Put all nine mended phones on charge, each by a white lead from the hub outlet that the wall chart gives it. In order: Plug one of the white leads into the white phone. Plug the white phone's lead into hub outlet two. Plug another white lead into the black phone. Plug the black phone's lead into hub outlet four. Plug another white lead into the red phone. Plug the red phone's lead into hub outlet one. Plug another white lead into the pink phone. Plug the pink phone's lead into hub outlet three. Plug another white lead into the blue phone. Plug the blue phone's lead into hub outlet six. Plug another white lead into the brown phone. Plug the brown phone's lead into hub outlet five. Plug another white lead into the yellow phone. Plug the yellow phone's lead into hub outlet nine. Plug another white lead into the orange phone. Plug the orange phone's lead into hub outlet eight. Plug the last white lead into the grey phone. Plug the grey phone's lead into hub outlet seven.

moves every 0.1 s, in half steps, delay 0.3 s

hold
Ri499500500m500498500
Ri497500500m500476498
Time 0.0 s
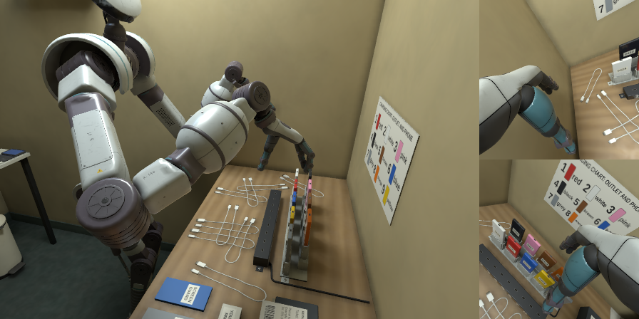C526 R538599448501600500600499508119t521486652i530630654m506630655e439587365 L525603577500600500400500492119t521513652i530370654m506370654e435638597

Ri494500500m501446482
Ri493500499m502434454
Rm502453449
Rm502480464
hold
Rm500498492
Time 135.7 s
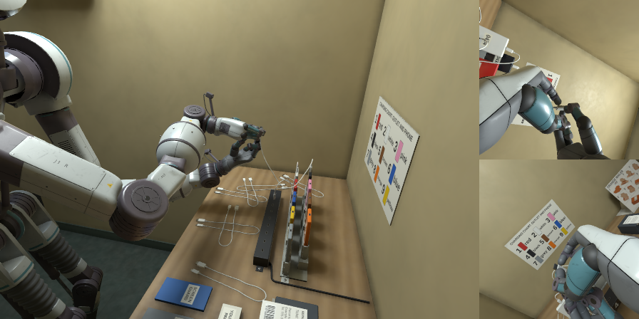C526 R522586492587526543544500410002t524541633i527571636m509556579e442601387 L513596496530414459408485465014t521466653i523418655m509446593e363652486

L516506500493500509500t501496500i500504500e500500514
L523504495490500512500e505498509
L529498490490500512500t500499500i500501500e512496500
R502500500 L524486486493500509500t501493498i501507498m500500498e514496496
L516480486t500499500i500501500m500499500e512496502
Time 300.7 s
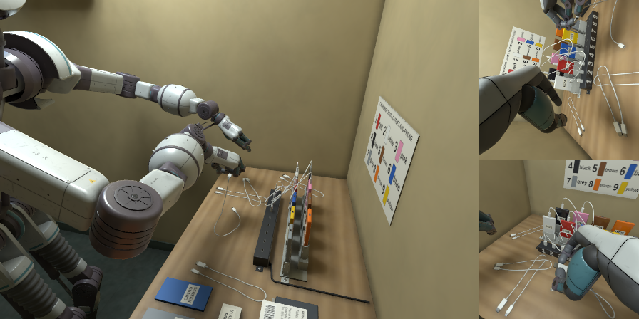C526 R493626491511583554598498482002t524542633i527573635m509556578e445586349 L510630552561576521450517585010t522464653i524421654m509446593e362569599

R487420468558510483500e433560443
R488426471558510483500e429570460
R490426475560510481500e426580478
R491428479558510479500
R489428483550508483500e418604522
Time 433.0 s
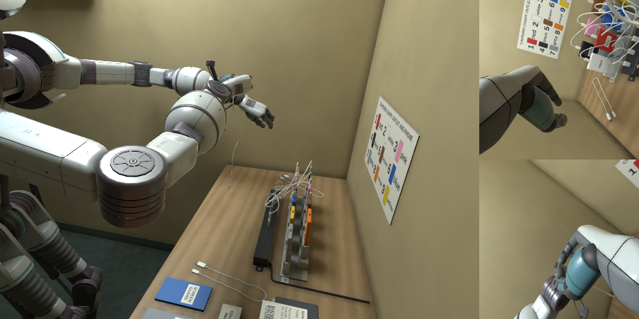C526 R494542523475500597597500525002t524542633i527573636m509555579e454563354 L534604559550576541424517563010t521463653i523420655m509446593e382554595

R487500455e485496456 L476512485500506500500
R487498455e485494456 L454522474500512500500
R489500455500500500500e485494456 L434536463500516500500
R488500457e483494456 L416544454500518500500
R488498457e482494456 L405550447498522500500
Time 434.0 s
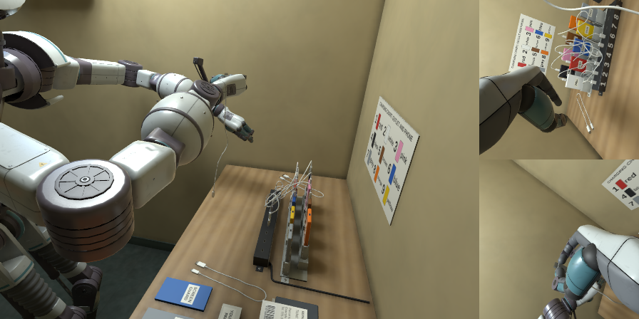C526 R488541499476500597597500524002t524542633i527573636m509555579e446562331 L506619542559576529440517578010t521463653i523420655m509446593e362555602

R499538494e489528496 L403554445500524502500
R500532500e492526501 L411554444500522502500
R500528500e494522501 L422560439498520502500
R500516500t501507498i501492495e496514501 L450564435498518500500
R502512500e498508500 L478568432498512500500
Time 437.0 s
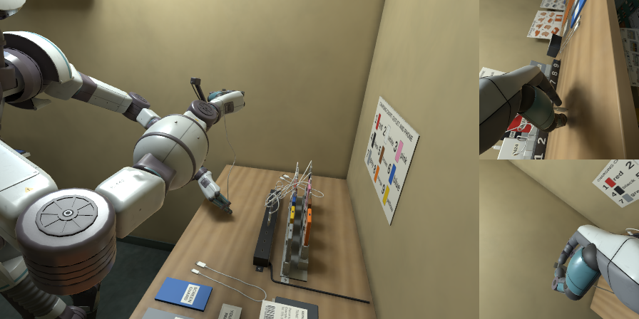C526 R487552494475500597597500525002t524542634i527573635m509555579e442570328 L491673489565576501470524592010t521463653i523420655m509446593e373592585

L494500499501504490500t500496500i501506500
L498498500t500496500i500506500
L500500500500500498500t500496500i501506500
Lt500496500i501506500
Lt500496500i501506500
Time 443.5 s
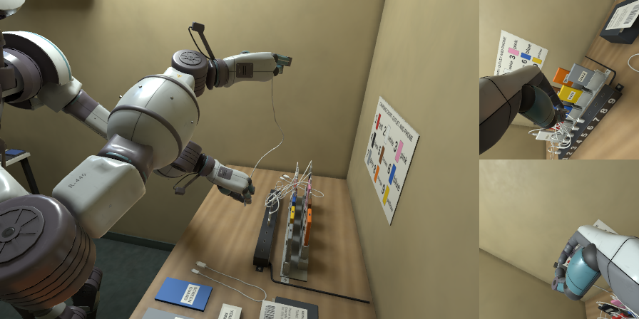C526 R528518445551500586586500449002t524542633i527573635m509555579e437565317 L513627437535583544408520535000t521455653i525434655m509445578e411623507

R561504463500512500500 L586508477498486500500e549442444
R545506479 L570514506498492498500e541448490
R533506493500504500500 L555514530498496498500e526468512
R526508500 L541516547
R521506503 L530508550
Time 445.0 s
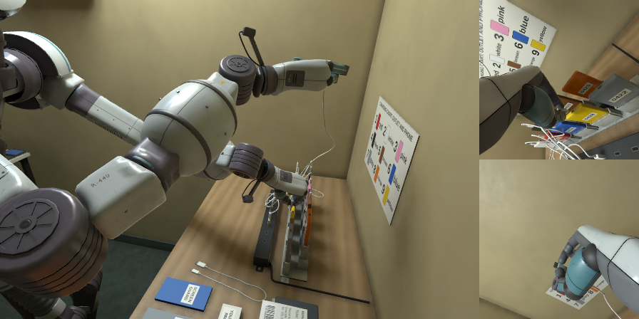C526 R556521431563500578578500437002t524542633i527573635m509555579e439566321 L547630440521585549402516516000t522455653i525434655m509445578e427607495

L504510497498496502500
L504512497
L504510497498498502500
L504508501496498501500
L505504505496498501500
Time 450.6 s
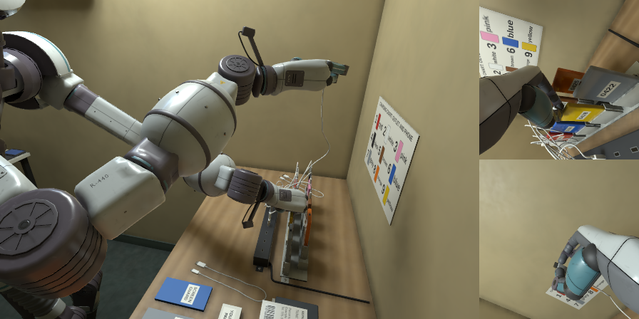C526 R555521431563500578578500437002t524542633i527573635m509555579e439566321 L547637439524573564403518516000t515450650i525433656m509445578e428606490

L501506504500500500500t508489498i503519493
L500500500t507493499i502516495
L498498500t507494499i502514495
L496500503500500502500t507495499i502513496
Lt506493499
Li501510497
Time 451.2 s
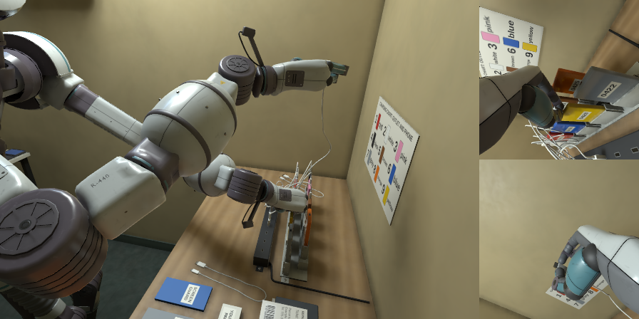C526 R556521431563500578578500437002t524542633i527573635m509555579e439566321 L547637439524573564403518516000t516453652i525434656m509445578e428606490

Lt505492499m500500501
Li501509497
Lm500500502
Lt504493498
Lm500500502
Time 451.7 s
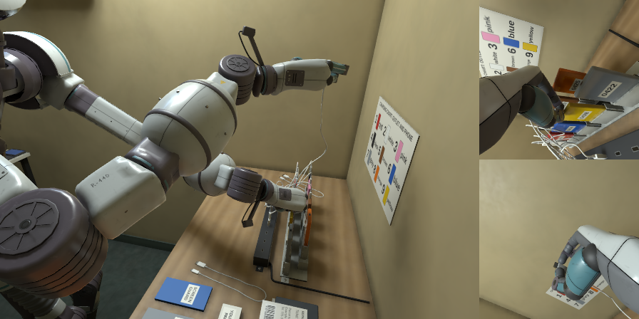C526 R556521431563500578578500437002t524542633i527573635m509555579e439566321 L547637439524573564403517516000t518455653i525434655m509445579e428606490

Lt503494499i501506499
L500500502t501498500i500502500m500500499
L502498502t500500501i500499500
L502498500t500501500m500500499
Li500499500
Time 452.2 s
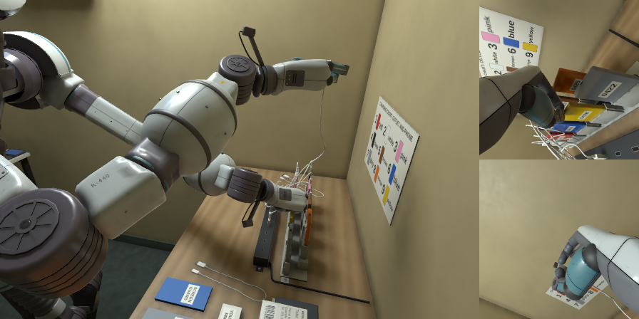C526 R556521431563500578578500437002t524542633i527573635m509555579e439566321 L547637439524573564403517516000t518456654i526433656m509445581e428606490

L500498500t500501499
L500494500498500500500t500503500i499497501
L500488502496500501500t501506500i499493501m500501504
L503486504496500501500t502508500i498490500m500500507
L503484504496500503500i499493499m500500507
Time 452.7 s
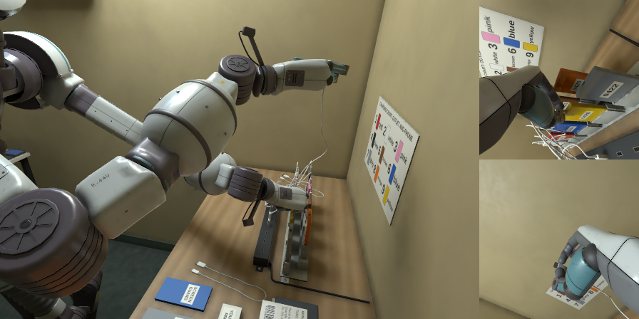C526 R556521431563500578578500437002t524542633i527573635m509555579e439566321 L548635439524573564403517516000t518458653i525431656m509445580e428606490

L502484502494500503500t502502499m500500507
L502488500t502499500i500498499m500501506
L500492500t501497500
L500496500498498500500t501497500m500500502
Lm500500501
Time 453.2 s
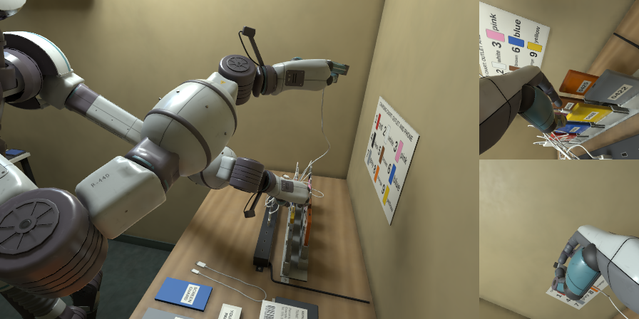C526 R556521431563500578578500437002t524542633i527573635m509555579e439566321 L548631440523576561403517516011t521465653i524422656m509446590e429605491

hold
Lt500499500
Lt500499500i500503500
L499502496500502500500t500496500i500506500
L499502490t500495500i501507500
Li501507500
Lt500496500i501507500
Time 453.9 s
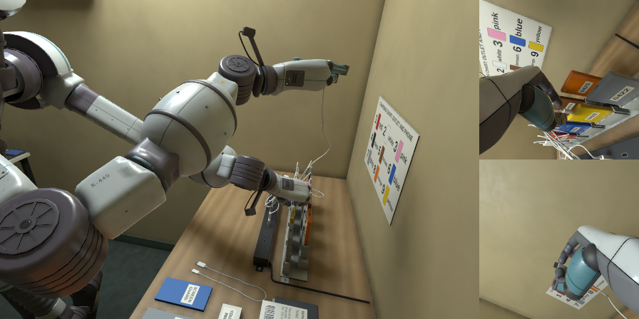C526 R556521431563500578578500437002t524542633i527573635m509555579e439566321 L548631440522577560403517515006t522462653i524424655m509446592e429605491

Lt500496500i501507499
Lt500496500i501507498
Lt500499500i500503499
Lt500496498i501506498m500500499
Lt501492497i502509497m500500496
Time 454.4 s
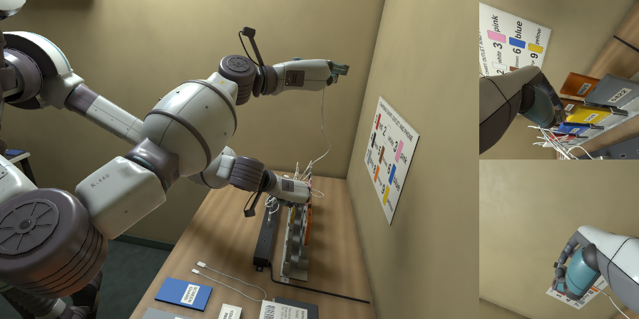C526 R556521431563500578578500437002t524542633i527573635m509555579e439566321 L548631439523577560403517516000t522456653i525434655m509446592e429605490

Lt501490497i502511497
Lm500500496
Lm500500496
Lt501494499i501506498m500500496
Lm500500496
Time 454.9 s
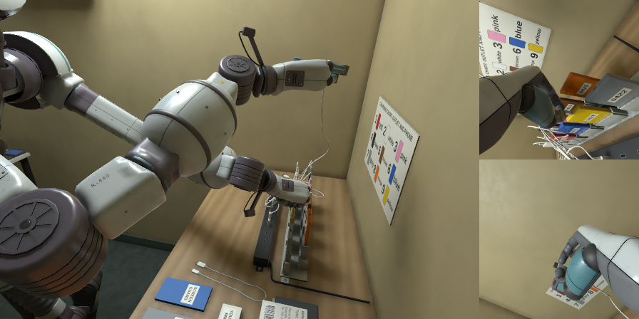C526 R556521431563500578578500437002t524542633i527573635m509555579e439566321 L548631439523577560403517516000t521455653i526436655m509446589e429605490

Lt501493498m500499497
L499502504m500499499
L499504504m500500501
L499506506m500500502
L499510504500500498500m500500502
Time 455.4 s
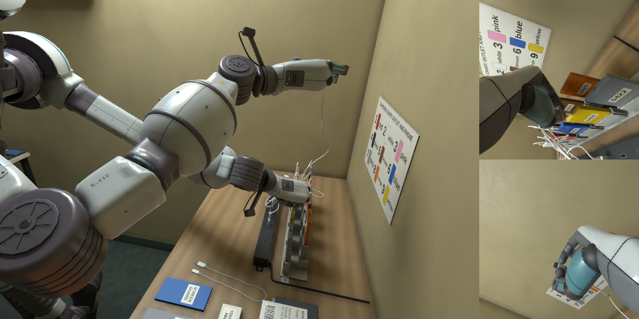C526 R556521431563500578578500437002t524542633i527573635m509555579e439566321 L548631439523577560403517516000t521455653i526436655m509445583e429605490

L499514504499500496500m500500502
hold
L501512504500498500500
L501512506500498500500
hold
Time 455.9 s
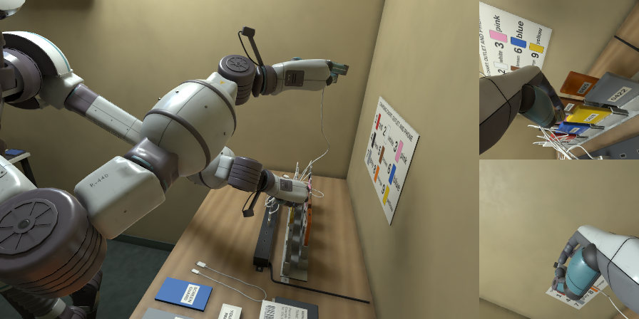C526 R555521431563500578578500437002t524542633i527573635m509555579e439566321 L547631439525576560403519516000t520454653i526435655m509445585e428606491

hold
hold
L501516508499500492500
L500520512496498484500e487516524
L500522512496498488500e489514520
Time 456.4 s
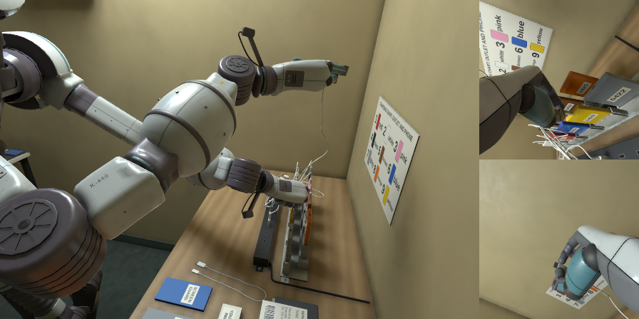C526 R555521431563500578578500437002t524542633i527573635m509555579e439566321 L547631439525576560403519515000t520454653i526435655m509445586e428606491

L502524512499498496500t503494499i501510497
L503526510
L505518505t503492498i501513496m500500499
L503506504500500498500t503489497i502513496m500500498
L501504504
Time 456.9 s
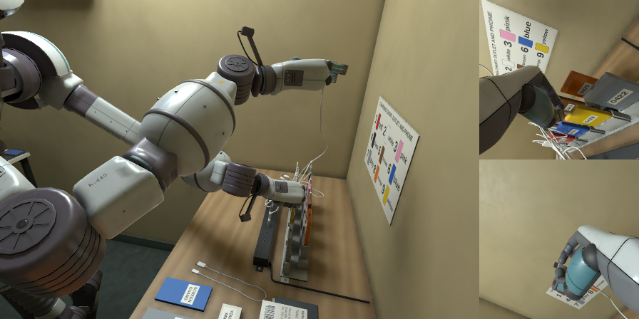C526 R555521431563500578578500437002t524542633i527573635m509555579e439566321 L547634440530575559405527514000t519455653i525433656m509445586e426609494

Lt503487496i502513495m500500498
Lt503486496i502514495m500500498
L500506500t504485495i503516494m500500498
L500504500
Lt504484495i503518493m500499498
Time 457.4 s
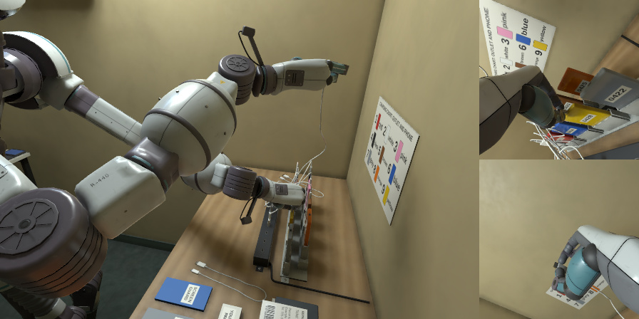C526 R555521431563500578578500437002t524542633i527573635m509555579e439566321 L547635441531575559405528513000t519456653i525435655m509445583e425609494

hold
hold
Lt504484495i503519493m500500498
hold
hold
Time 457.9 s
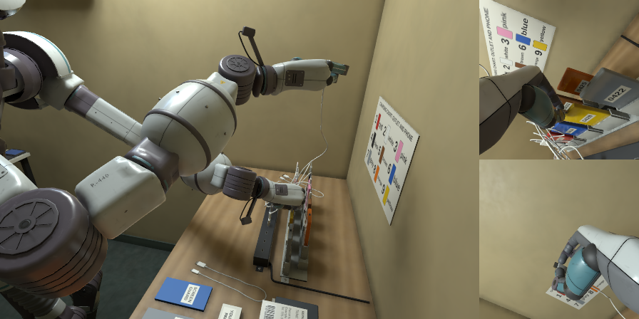C526 R556521431563500578578500437002t524542633i527573635m509555579e439566321 L547635440531575559405528513000t519455653i525435655m509444581e425609494

L500506502500498498500
L500508502499496496500
L500510502499496496500
L500512502
hold
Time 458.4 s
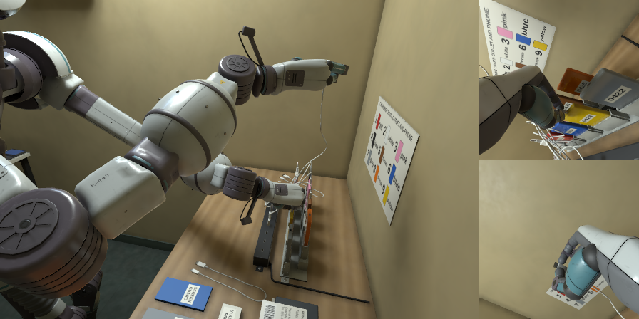C526 R556521431563500578578500437002t524542633i527573635m509555579e439566321 L547635440531575559405529513000t519455653i525435655m509444579e425610494

hold
hold
L503514504501498504500
L503516504501498506500t506481494i504521492
L503516506
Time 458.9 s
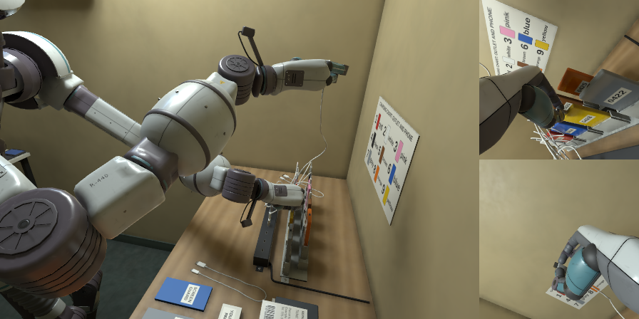C526 R555521431563500578578500437002t524542633i527573635m509555579e439566321 L547635440531574559406531511000t518455653i525435655m509444579e425610493

L503516506
hold
hold
hold
L501516508499492496500
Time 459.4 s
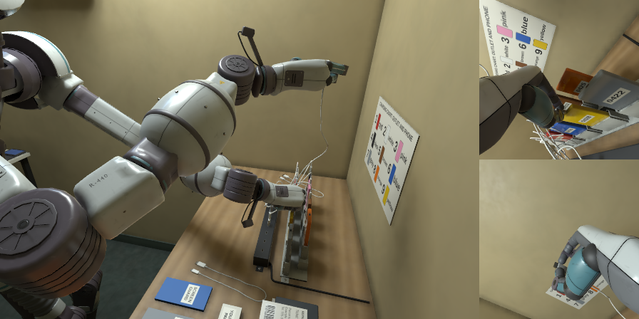C526 R555521431563500578578500437002t524542633i527573635m509555579e439566321 L547636440530575560405529511000t517454652i525435655m509444579e425609492

L501516508499488490500
L501516506499490492500
L501518506t509482494
L501518508
L501518510
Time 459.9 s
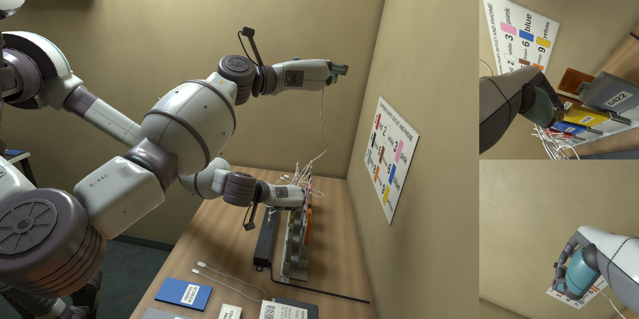C526 R555521431563500578578500437002t524542633i527573635m509555579e439566321 L547636440530574561406534505000t516454652i525435655m509444579e425610490

L501516508
L501516506
hold
hold
hold
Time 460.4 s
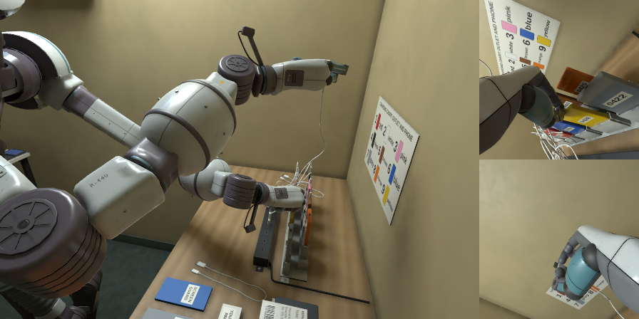C526 R555521431563500578578500437002t524542633i527573635m509555579e439566321 L547637440530573561406534505000t517454652i525434655m509444579e425610490

hold
L501510504501504510500t505491498i502511497
L502504500503510518500t500501500i500499500
L502502498503514522500
L501500494503514522500
L499496492502508514500t501500500i500499501
L496494488t501500500i500498501
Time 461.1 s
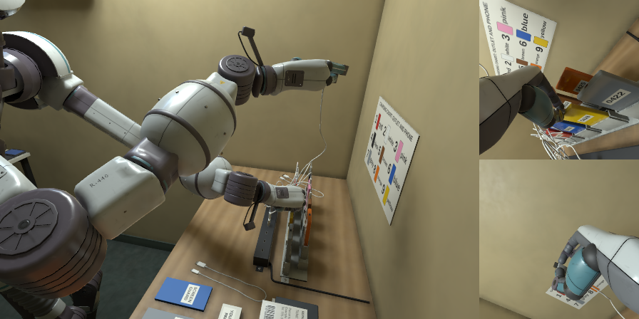C526 R556521431563500578578500437002t524542633i527573635m509555579e439566321 L547636440527575561404526510000t517455653i525434656m509444579e426609491

L491490481498500500500t501504499i499494500m500500501
L483486478496500501500t503509500i498488499m500501506
R500506500 L465484485490500499500t503511500i497485499m500500507e488512518
L445482496480500499500t503510501i499490499m500499506e475528540
R501508504 L421480512469500498500t502505501m500499505e454552561
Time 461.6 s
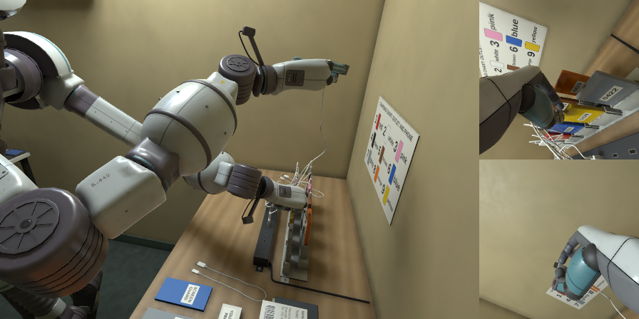C526 R556520431563500578578500437002t524542633i527573635m509555579e439566321 L546634437524577560403519515001t517458652i525430656m509445580e427608489

R501510504 L401480527463502497500t501501500e434566576
R498512502 L392482534459500496500t501498500m500500503e421570580
R496510503 L396480533455500496500t500497500m499500502e416564575
R495516505500502500500 L410482533453500497500t500498500m499500502
R491524509500504500500e498530514 L426484535451500495500m500500502
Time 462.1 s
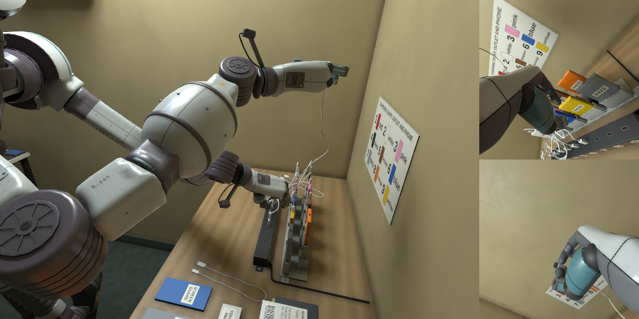C526 R556522431563500578578500437002t524542633i527573635m509555579e439567321 L526629437527588538404525511017t521469653i523418655m509444589e413621506

R488526516500506500500e498546525 L447484538447502496500m500501502
R483530521500506500500e500546526 L461484540445502496500
R481532523500508500500e499536522 L471486539443502494500m500501501
R481532523502508500500 L473488536441502494500
R479528521502508498500e496544531 L475486536441502494500
